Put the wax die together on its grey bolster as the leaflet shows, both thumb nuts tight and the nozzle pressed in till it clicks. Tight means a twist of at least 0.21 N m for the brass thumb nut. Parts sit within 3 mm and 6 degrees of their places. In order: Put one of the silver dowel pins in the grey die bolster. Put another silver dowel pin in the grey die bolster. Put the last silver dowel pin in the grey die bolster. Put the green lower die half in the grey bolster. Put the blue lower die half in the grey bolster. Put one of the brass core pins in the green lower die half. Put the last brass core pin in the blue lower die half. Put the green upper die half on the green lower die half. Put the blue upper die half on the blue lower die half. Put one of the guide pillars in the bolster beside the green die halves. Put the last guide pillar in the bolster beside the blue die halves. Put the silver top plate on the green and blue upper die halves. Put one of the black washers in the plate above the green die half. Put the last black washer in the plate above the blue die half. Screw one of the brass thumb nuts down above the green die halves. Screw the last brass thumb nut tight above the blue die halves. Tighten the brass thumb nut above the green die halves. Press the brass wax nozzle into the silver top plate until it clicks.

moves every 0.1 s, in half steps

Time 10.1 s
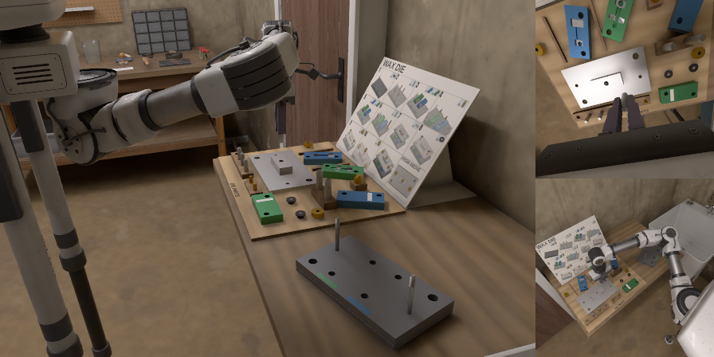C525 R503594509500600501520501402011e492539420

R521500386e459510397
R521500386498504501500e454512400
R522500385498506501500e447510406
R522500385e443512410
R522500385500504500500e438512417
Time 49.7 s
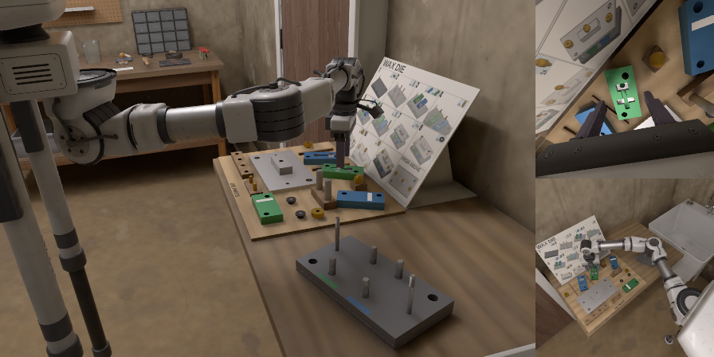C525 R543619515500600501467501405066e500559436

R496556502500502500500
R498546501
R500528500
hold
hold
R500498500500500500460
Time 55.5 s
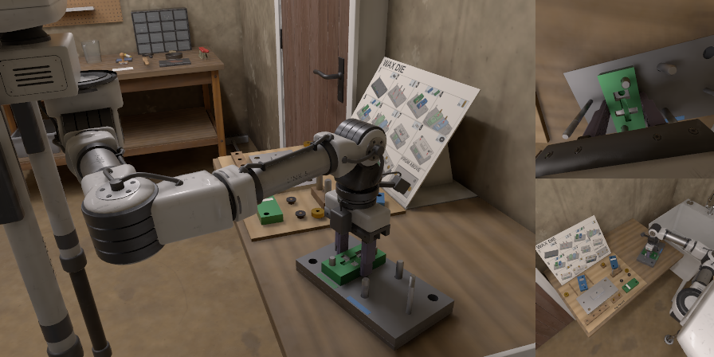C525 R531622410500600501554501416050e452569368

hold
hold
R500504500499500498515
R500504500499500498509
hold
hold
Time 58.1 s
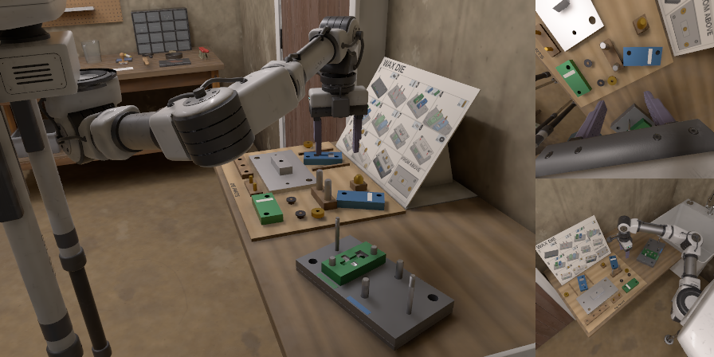C525 R531589466501600500600499505066e479548392

R497500614500440500500e553502574
R495500613502440499500e552506579
R495500613502440499500e547504584
R495500613500438500500e543502588
R497500614500438500500e538500593
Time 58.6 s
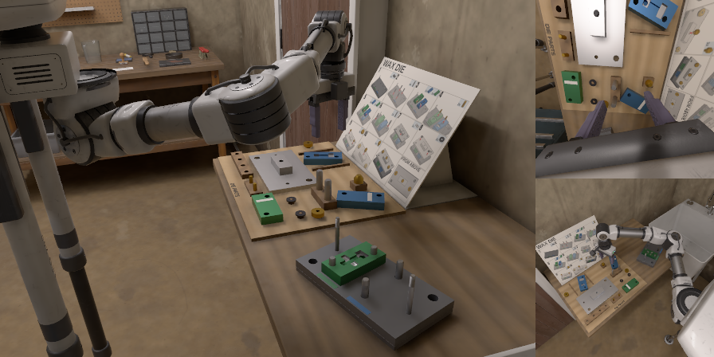C525 R530589495500600500582500557066e492549413

R497502614500440500500e533502595
R496504612502440499500e529506595
R496508610502442499500e522506596
R496518607502444499500e517510595
R495532601499446498500e511516593
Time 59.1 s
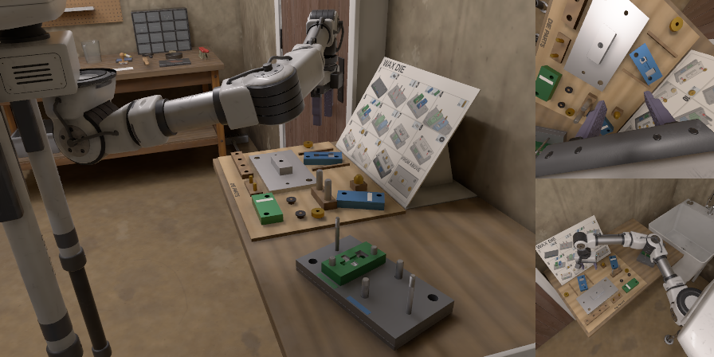C525 R530591524500600501543499591066e499550438

R496548589499450498500e508524581
R498562575502458499500e506532564
R498576557502468499500e504540543
R499586538502480499500e504544529
R500580522500488500500e502540517
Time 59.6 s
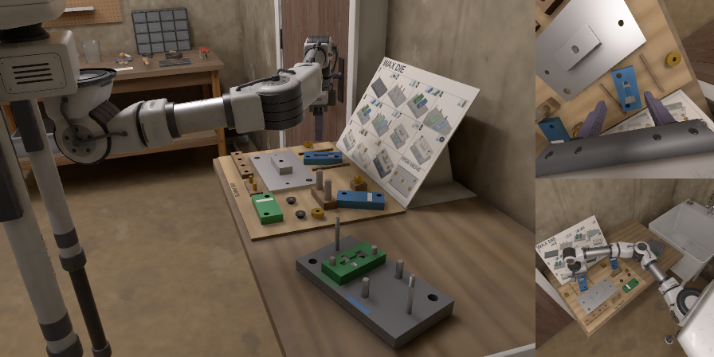C525 R530610539500600501514499599066e501559454

R500560509
R499534503
hold
hold
R500500500
hold
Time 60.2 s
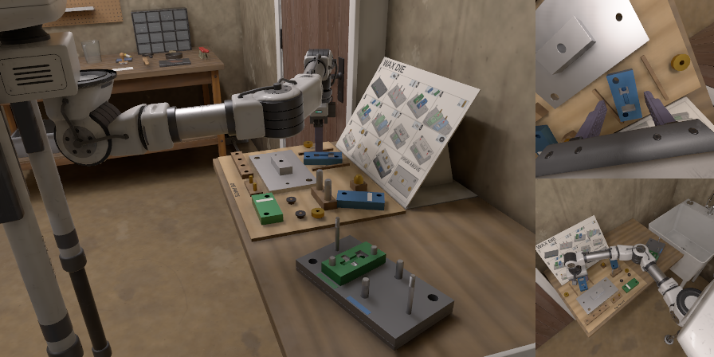C525 R530616540500600501512499599066e501563455

R498514501
R497536499
R497550499
R500550500
R498536501
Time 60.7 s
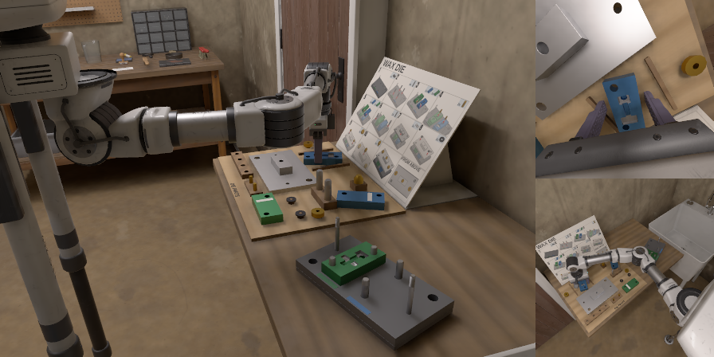C525 R530625540500600501512499599066e502568455

R500520500
Re500496500
R500500500
R498498501500500500460
R500500500500500500460
R500500500500500500460
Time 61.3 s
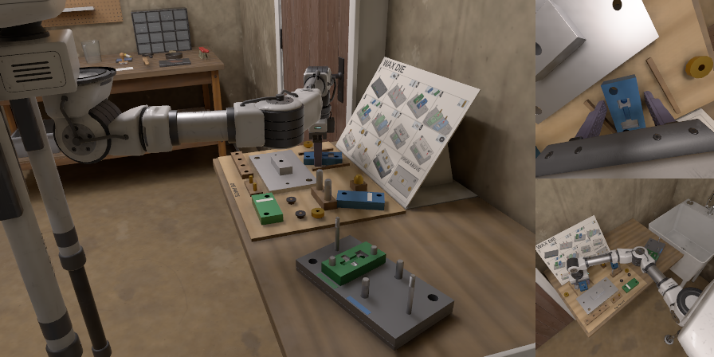C525 R530627540500600500512500599066e502569455

R500500500
hold
R500500500500500500460
R500500500500500500490
R500500500500500500490
R500500500500500500490
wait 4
R500486500
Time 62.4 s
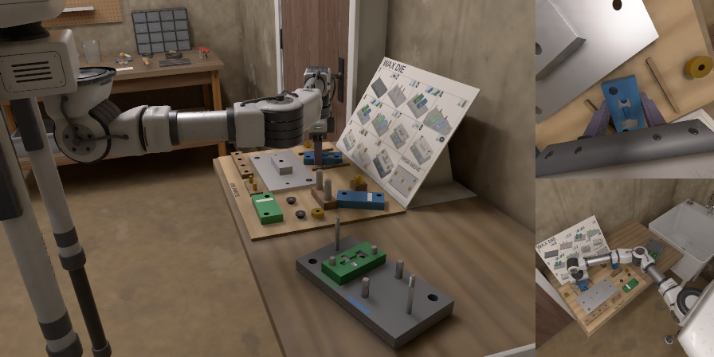C525 R529627540500600500513500599050e502569455

R500468500
R503442496
R503422489500504500500e499460489
R504412473500514500500e499452476
R506414454500522500500e499454462
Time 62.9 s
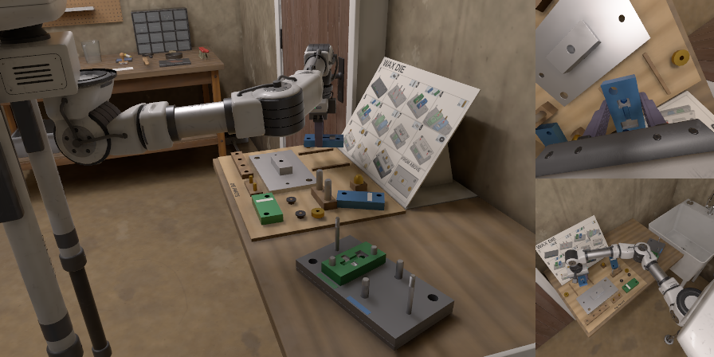C525 R530610536500600501519499598050e501562453

R510426432500532500500e498462443
R511444416500542500500e496474426
R513464402500548500500e492480414
R514478392500552500500e487488404
R514490387500554500500e482494404
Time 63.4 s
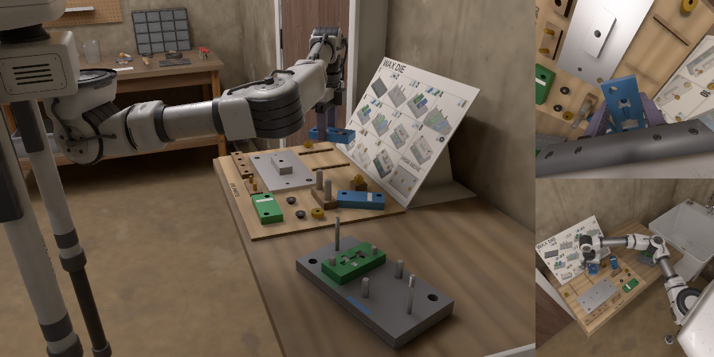C525 R533599512501600501556499583050e499555433

R513496385500556500500e477502402
R515500384498556501500e471498407
R515500384498556501500e466498412
R516500386500556500500e464500415
R516498386500556500500e461502419
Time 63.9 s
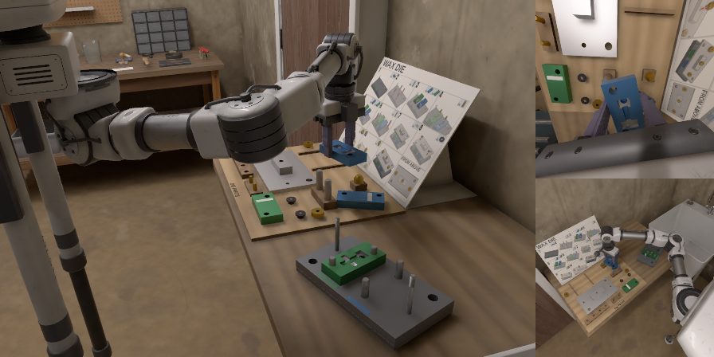C525 R536599483501600501589499546050e491555408

R513498385500556500500e456496423
R513498385500556500500e455500429
R515498384500554500500e452498432
R515498384500554500500e454500440
R515498384498556501500e451498444
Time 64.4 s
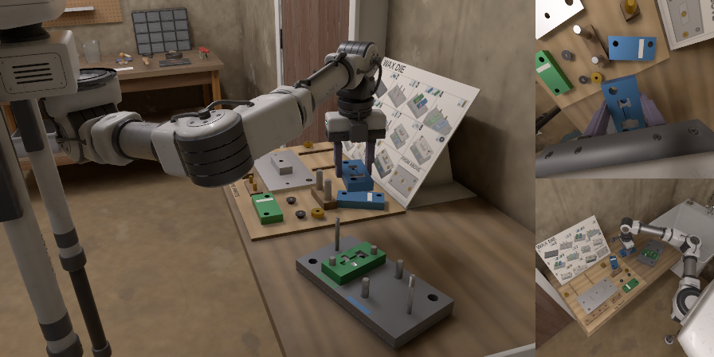C525 R538599456501600501600499502050e478555390

R514498387498556501500e452498450
R514498387500556500500e451496453
R513498385500556500500e454498458
R515500384500554500500e457496464
R514502387498554501500
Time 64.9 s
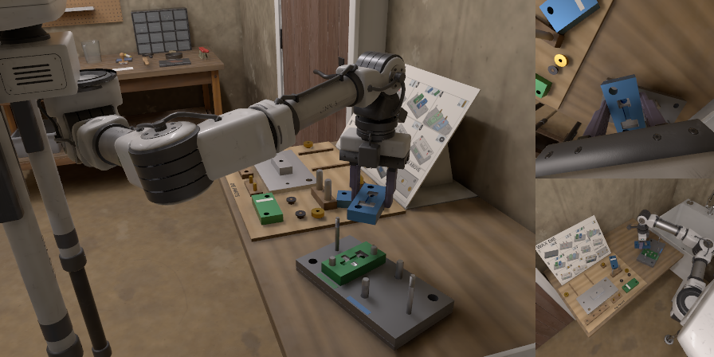C525 R542599423501600501586500450050e466555378

R514506392498554501500
R513512394500552500500e468506476
R512524400499548498500e474510480
R511534411499542498500e478512484
R507538443500528500500
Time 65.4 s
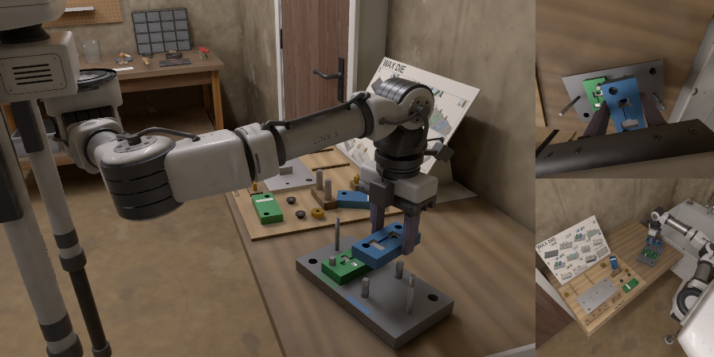C525 R544606398501600501557500418050e459557373

R503534471500514500500
R502520490
hold
hold
hold
R498510501499500503500
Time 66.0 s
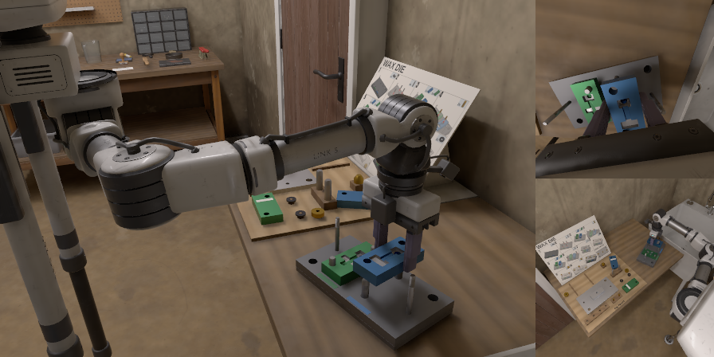C525 R545609396501600500555500416050e458560372

R498524501
R499530503
R499524503
R498520501
R499522498
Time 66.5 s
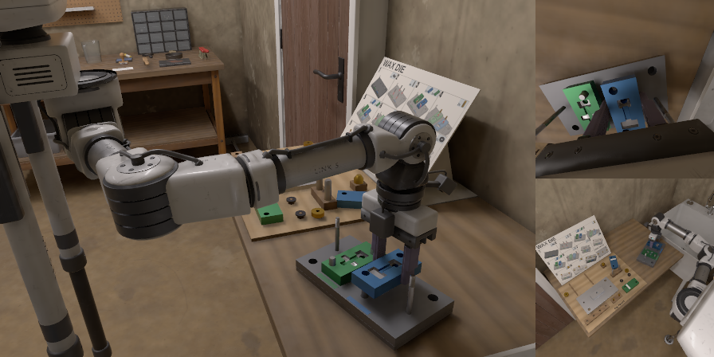C525 R544616396500600500555500416050e458563372

R500522500
R500522500
R500522500e500502500
R500520500e503504501
R500512500e500502500
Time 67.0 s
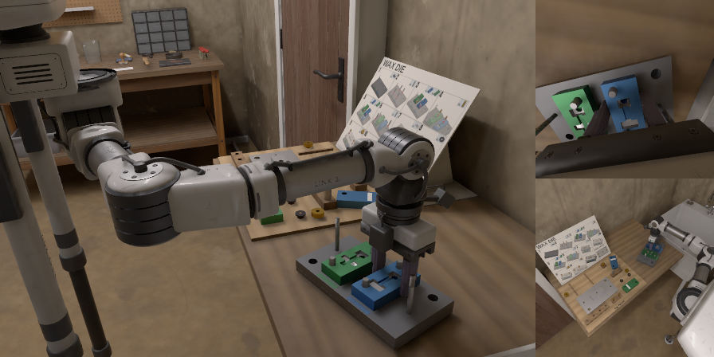C525 R544622396500600500554500416050e458566372

Re503504501
hold
hold
R498504501500500500514
R498504501500500500509
hold
